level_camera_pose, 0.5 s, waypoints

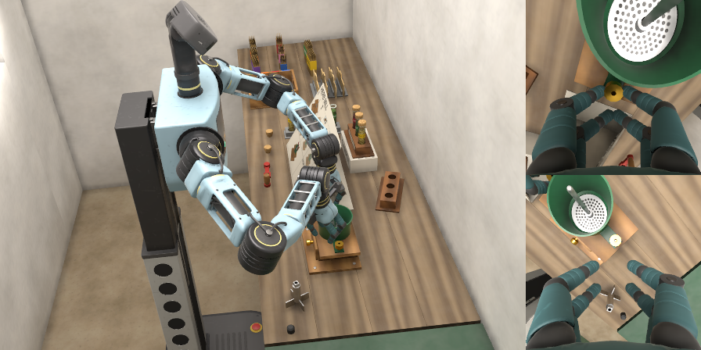R 85 1187 1295, 13 98 16, 76 0 -64, 36, tips 18 -26 131, 19 26 131, -19 26 131, -19 -26 131. L 105 1270 1521, 1 100 1, -89 1 -45, 19, tips 18 17 130, 19 -17 131, -19 -6 127, -19 6 127. Base. Camera 2175, -5 60 80, 100 8 0
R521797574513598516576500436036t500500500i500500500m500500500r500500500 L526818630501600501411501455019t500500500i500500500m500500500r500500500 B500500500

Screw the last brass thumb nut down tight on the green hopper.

L527818630501600501403501478004t500490496i500515495m500505498r500495498
